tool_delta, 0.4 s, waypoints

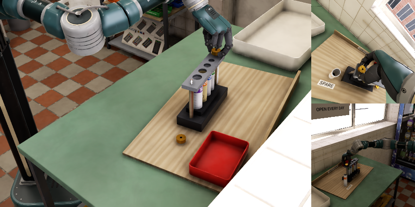R 149 570 980, -2 100 0, 81 1 -58, 20, tips 17 30 124, 24 65 125, 6 65 125, -9 40 61, -21 40 55. Base. Camera 748, -3 61 79, 100 5 0

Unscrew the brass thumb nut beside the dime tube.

R499501499500501398485t499516495i499494498m499493497r500500497l500501497 B500500500
